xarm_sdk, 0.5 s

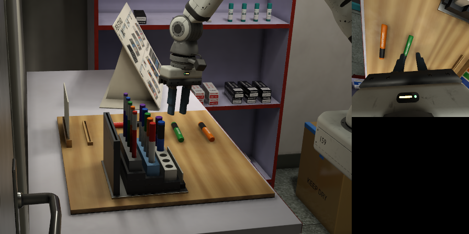R 460 -326 90, 9 8 -99, 93 34 11, 29. Base. Camera 865 1090 630, -26 -90 -36, -97 26 4
arm.set_servo_cartesian([459.8, -325.7, 89.6, 173.8, -2.4, 110.3])
arm.set_gripper_position(227)
base.move(0.0, 0.0, 0.0)

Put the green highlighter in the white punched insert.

arm.set_servo_cartesian([454.0, -358.3, 78.3, 175.5, -18.9, 97.5])
base.move(-0.2, 0.0, 0.0)
